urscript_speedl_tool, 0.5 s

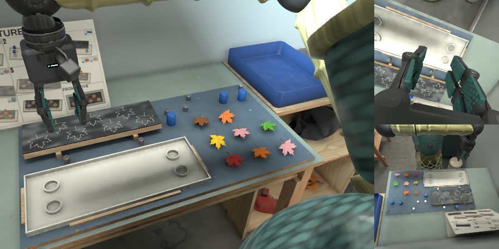R -219 368 484, 0 100 0, -90 0 -44, 45. Camera 649, 3 62 78, 100 -4 0

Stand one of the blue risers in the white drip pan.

speedl(in_tool([-0.207, -0.033, 0.103, 0.00, -0.01, 0.02]), a=5)
rq_move(151)
